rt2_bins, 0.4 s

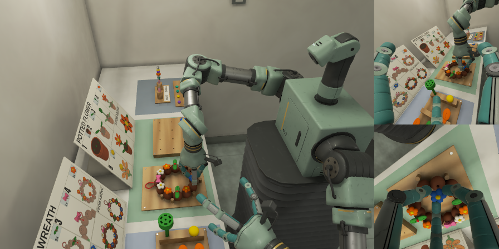R 444 23 80, 0 1 -100, 88 48 0, 23, tips 0 -19 146, 17 10 146, -18 10 146. L 406 291 294, 52 -85 -7, -82 -52 23, 142, tips 0 82 147, 71 -41 147, -71 -41 147. Base. Camera 515 683 871, -6 -77 -63, -100 9 -1

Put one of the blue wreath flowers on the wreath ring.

0 129 128 118 128 128 128 241 128 128 128 128 128 128 128 128 128 128 128 128 128 128 128 0 128 128 128 128 128 128 128 128 128 128 128 128
